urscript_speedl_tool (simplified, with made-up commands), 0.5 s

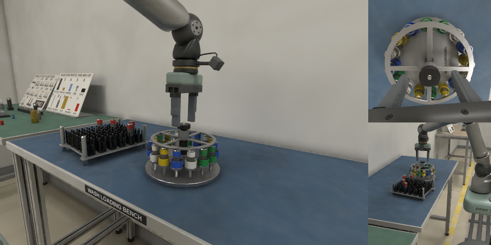R 3 99 508, 0 100 0, -52 0 -86, 70. Camera 243, 1 21 98, 100 -3 0

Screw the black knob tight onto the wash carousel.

speedl(in_tool([-0.001, 0.001, -0.139, 0.00, 0.00, 0.00]), a=5)
rq_move(93)
